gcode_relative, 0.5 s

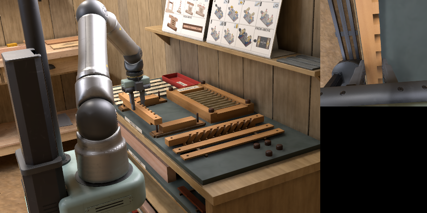R 343 498 83, 0 -1 -100, 100 0 0, 32. Base. Camera -215 -1044 640, 37 87 -33, 91 -42 -8

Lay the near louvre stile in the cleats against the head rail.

G91 G1 X-0.1 Y-0.5 Z-12.3 A0.0 B0.0 C0.0 S21.3
